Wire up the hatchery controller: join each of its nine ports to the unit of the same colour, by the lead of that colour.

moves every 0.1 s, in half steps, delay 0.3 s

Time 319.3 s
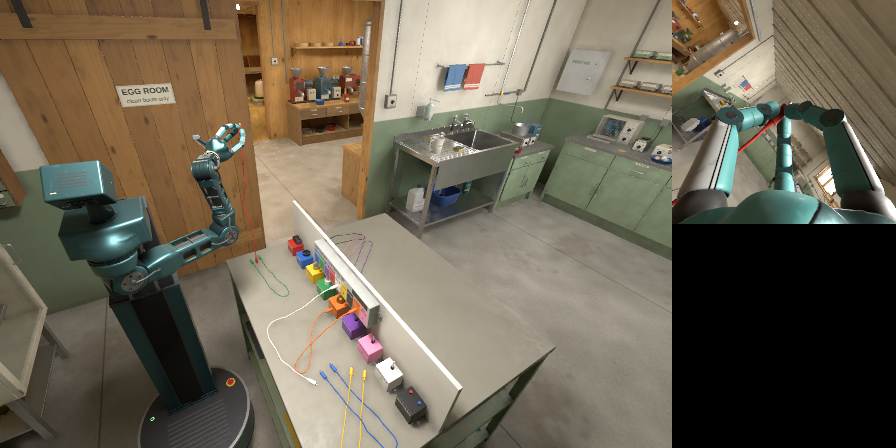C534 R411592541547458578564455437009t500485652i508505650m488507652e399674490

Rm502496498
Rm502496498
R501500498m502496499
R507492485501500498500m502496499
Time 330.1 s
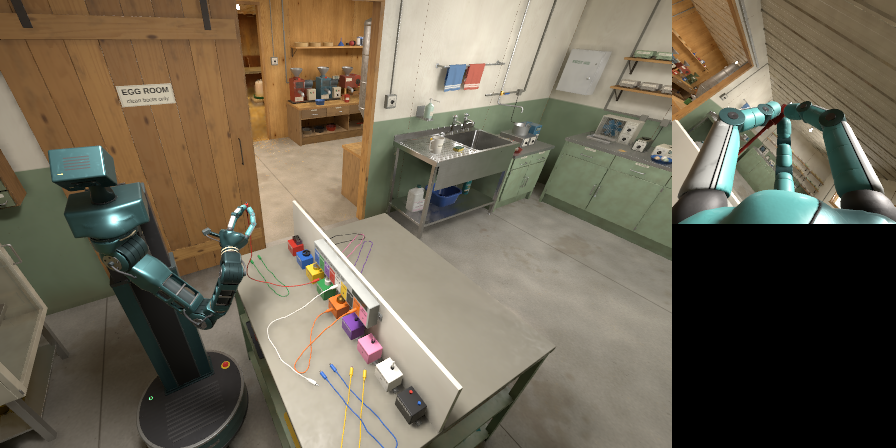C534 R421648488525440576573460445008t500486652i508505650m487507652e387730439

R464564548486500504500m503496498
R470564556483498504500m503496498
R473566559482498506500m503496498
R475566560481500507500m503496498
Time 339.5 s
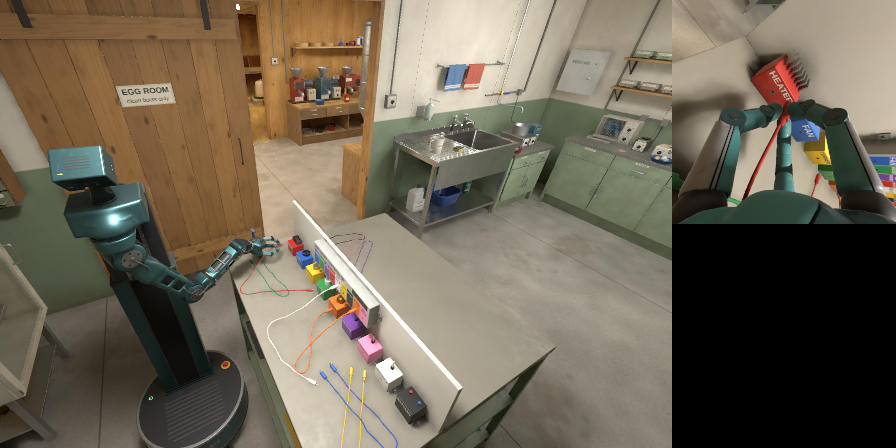C534 R432754569583532545556452432007t500489651i511507651m490506651e355742480

R510518506
R506508502
hold
hold
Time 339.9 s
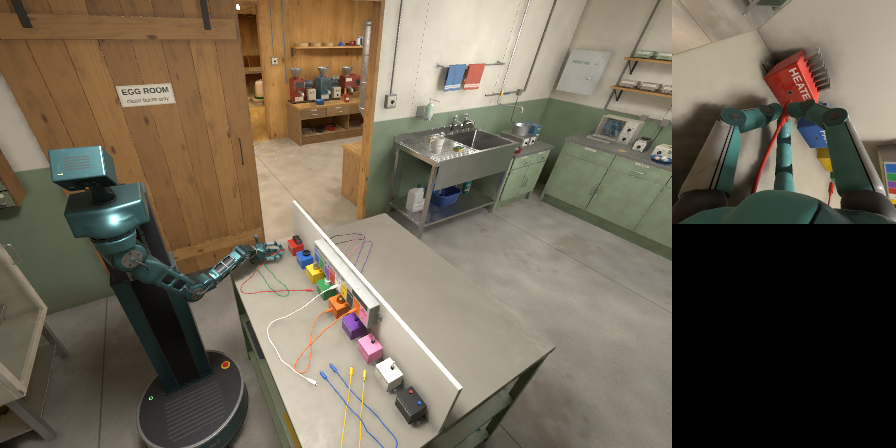C534 R435762572583532546556452432007t500489651i511507651m490506651e357741481

hold
hold
R503500503500502500500
R506500505
R511500509499504502500
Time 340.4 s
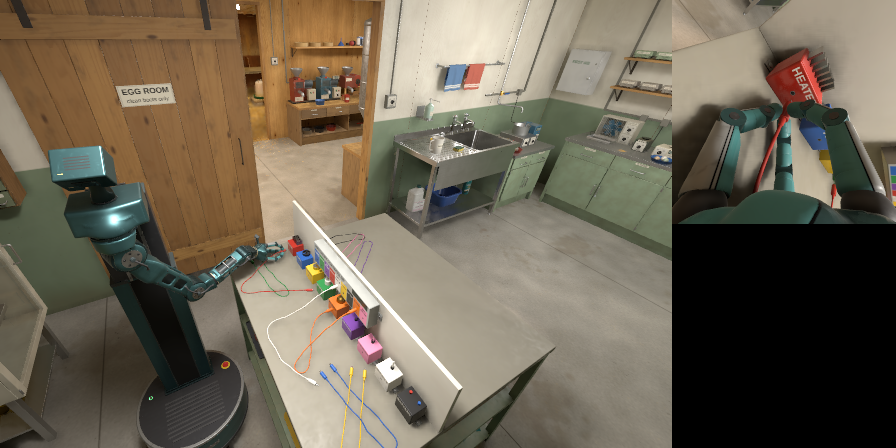C534 R436763572583532546556452432007t500489651i511507651m490506651e357741481

R515500510
R515500510500502503500
R513502506500502503500
R512498505i473485479m526486481
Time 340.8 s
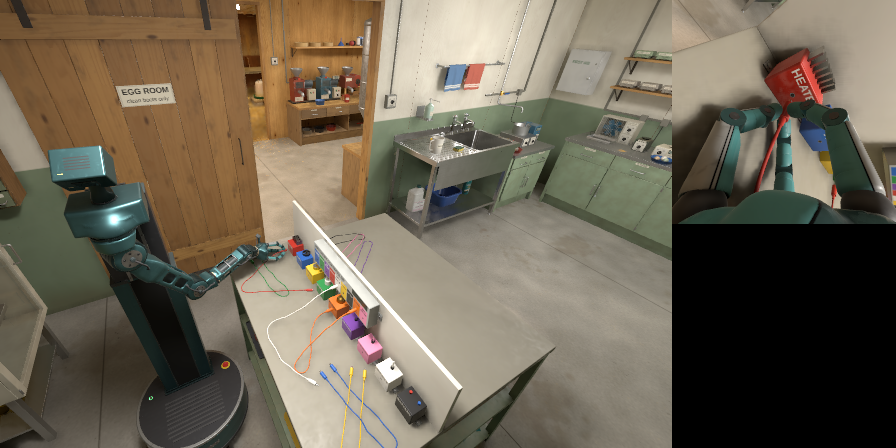C534 R437763573584532544555452431007t500489651i511507651m490506651e358740483

R509500505
R507498504
R507498504t500523485i470483475m529484476
Rt500526483i467481471m532483473
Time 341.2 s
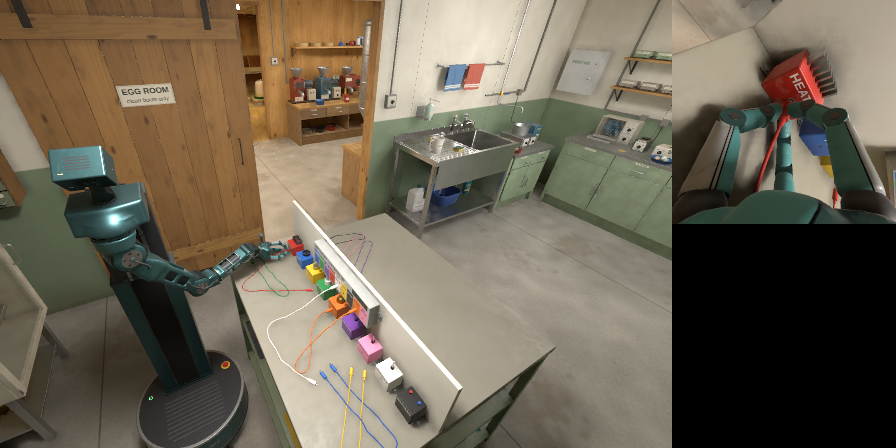C534 R440763575584534543555453431007t500489651i511507651m490506651e360738485

R507500504t500529480i465480466m535481468
Rm535481469
Rm535481469
Rm534481469
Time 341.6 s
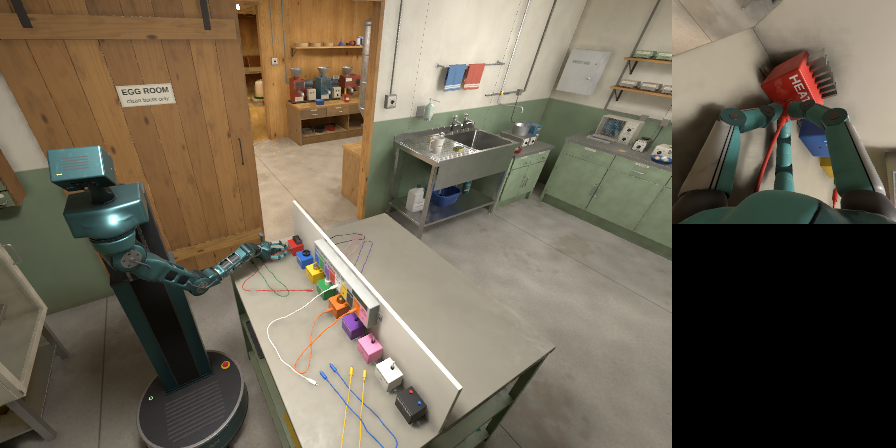C534 R440763575584534543555453431007t500489651i511506650m490506650e361737486

R512500505
R513500506
R513500506
hold
Rm534482470
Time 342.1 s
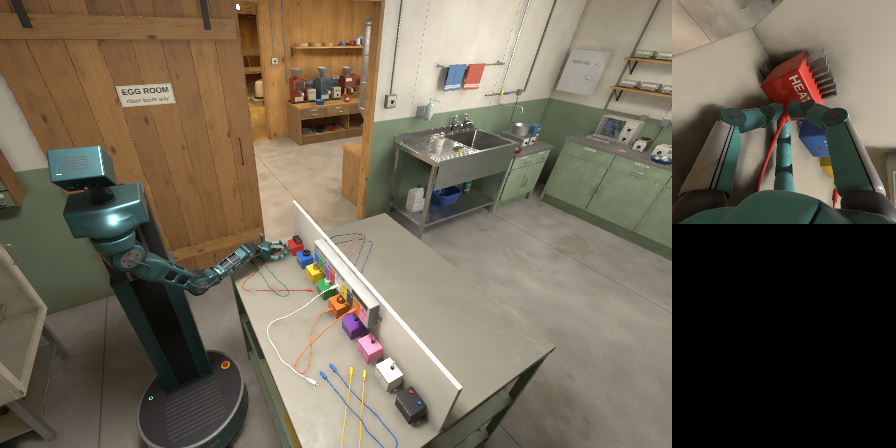C534 R440763575584534544555453431006t500490651i511506650m490506650e361737486

Ri465480467m534482470
Rm534482470
Rm534482470
Rm534482470
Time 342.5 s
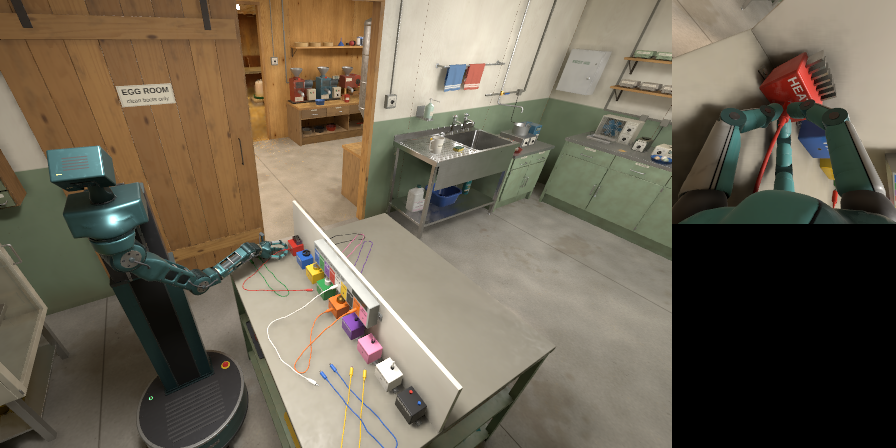C534 R441763575584533544555453431006t500489651i511506650m490506650e361737487

Rm534482470
Rm534482470
R513504503501498496500m534482470
R516504503502498494500m534482470
R519504506502498494500m534482470
R522504508502496494500m534482470
R525502508504496495500t500529479i466480468m534480468
R528502511504498495500
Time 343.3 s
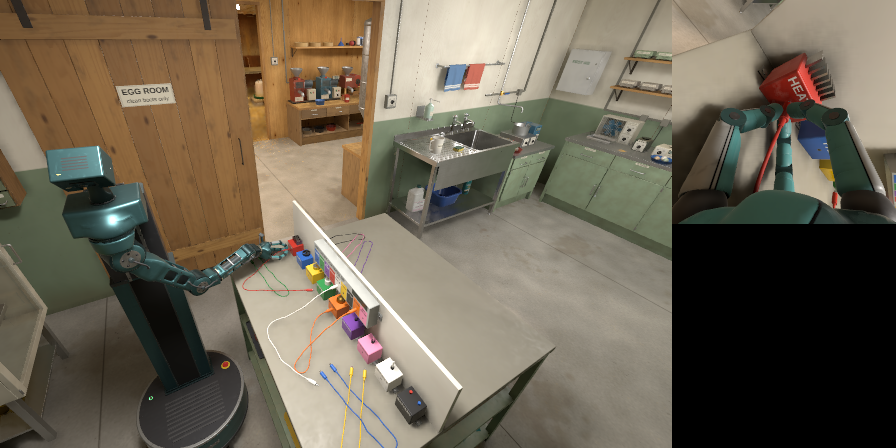C534 R441763575584530545554452431006t500490651i511506650m490506650e361737486

R529502512502498494500
R525502511502498494500
hold
R525500511501500498500
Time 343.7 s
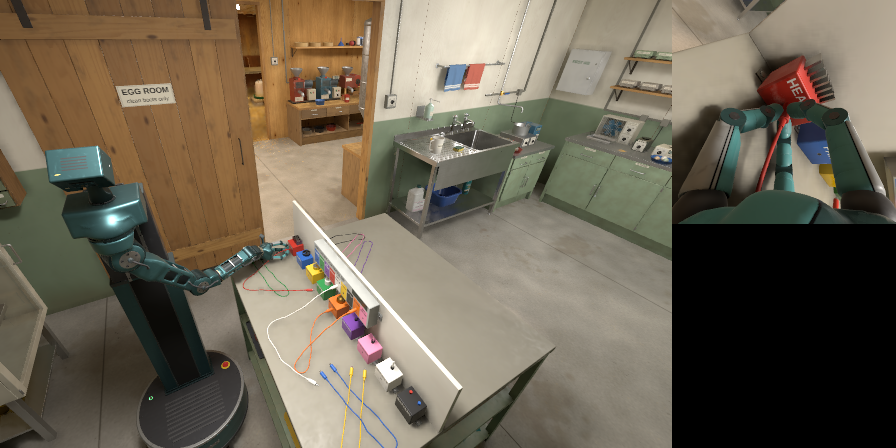C534 R442763576584527548554452431006t500490650i511506650m490505649e362737486

hold
hold
hold
R516500509
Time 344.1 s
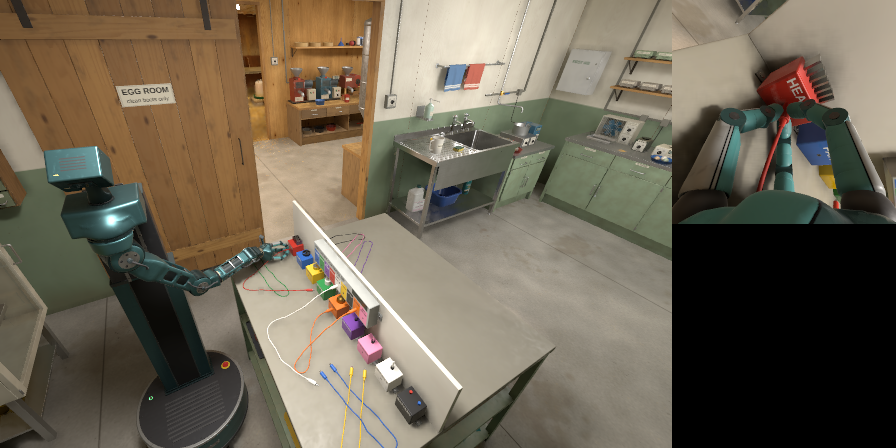C534 R442763576584525549554451431006t500490650i511506650m491505649e362737486

R510500503
R506500502
R503500500t500522486i472484479m527484479
Rt500508496i489494494m510494494
R503500500t500499500i500500499m500500501
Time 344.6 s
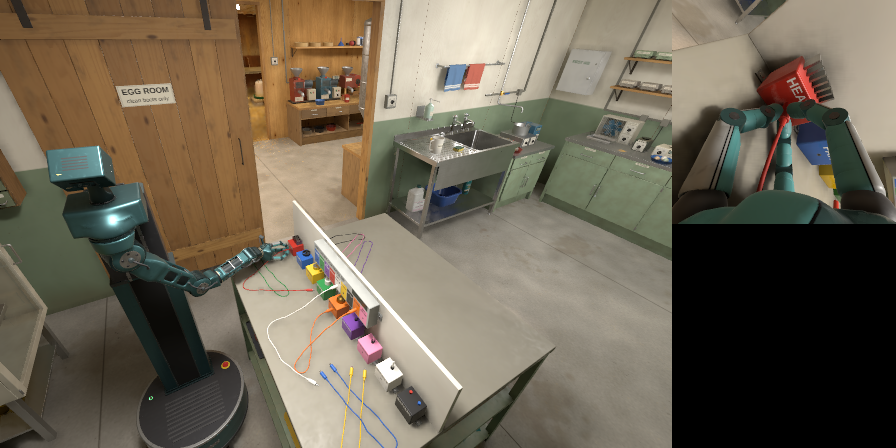C534 R442763576584524549554452431006t500490650i511506650m491505649e361738485

Ri501500500m499500500
Rt500499499i501501499m499500499
Rt500499499i501501499m499501499
Rt500498500
R500500500t500498500i501501500m499501500
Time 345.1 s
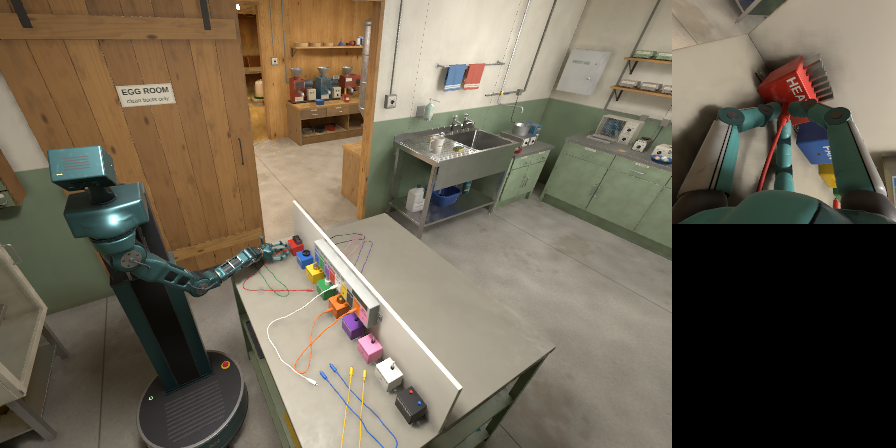C534 R442763576584524549554451431011t500487651i513508651m489507650e361738485

Rt500499500
hold
Rt500497501i501501501m498501501
Rt500496502i502501502m497502502
Ri502501502m496502502
R498498499t500495501i503502502m495503502
R493494496
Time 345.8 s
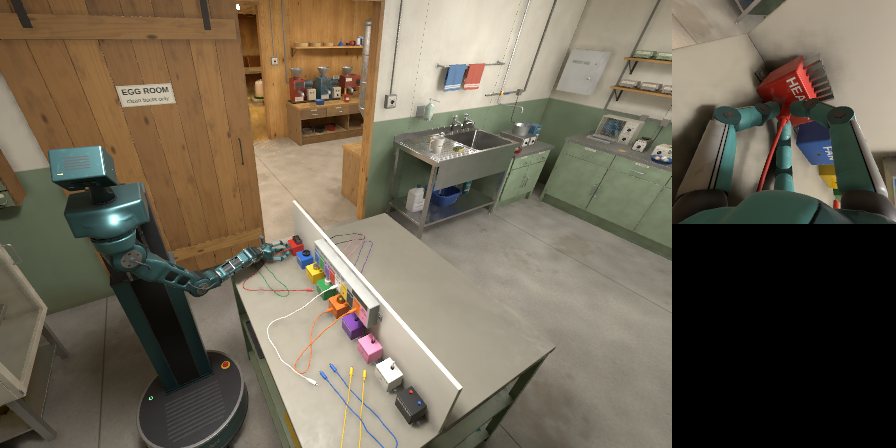C534 R442763576584524549554451431016t500484651i515509650m487508650e361738485

R485486493i502501500
R479474487
R476462482
R479456472500502503500
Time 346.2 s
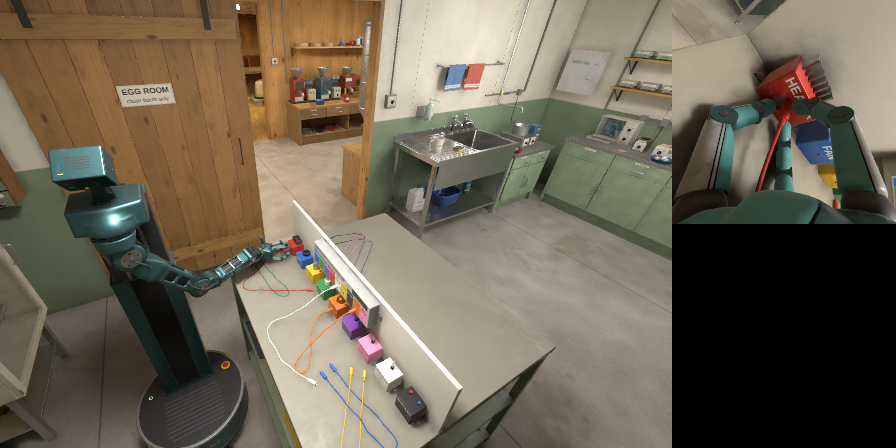C534 R442763575584524549554451431025t500479652i518510653m482510652e361738484

R488460458499508504500
R505474436498514509500
R520488418497520513500
R529498404495522515500
